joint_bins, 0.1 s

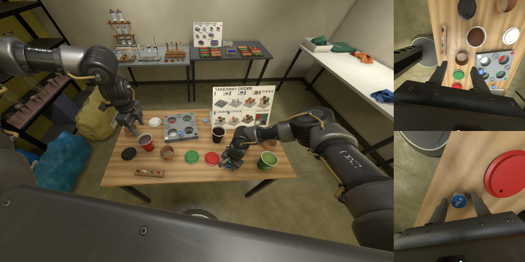R joints 75 10 -127 86 -50 -12 -159, 458 -129 23, 0 0 -100, 57 82 0, 55. L joints 112 48 -119 121 -72 6 69, 450 330 311, 0 0 -100, 100 -3 0, 55. Torso joints 889. Base. Camera 124 12 777, 60 9 -80, 15 -99 0

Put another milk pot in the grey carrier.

128 128 128 128 128 128 128 69 128 128 128 128 128 128 128 127 128 128 128 128
